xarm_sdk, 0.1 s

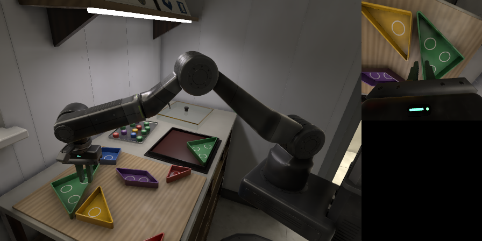R 515 550 64, 0 0 -100, 69 72 0, 16. Base. Camera -76 727 548, 63 -66 -42, -71 -71 6
arm.set_servo_cartesian([514.9, 550.3, 63.6, -179.8, 0.0, 136.2])
arm.set_gripper_position(125)
base.move(0.0, 0.0, 0.0)

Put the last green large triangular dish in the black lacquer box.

arm.set_servo_cartesian([514.4, 550.6, 46.1, -179.7, 0.0, 135.7])
base.move(-0.2, -0.1, 0.0)
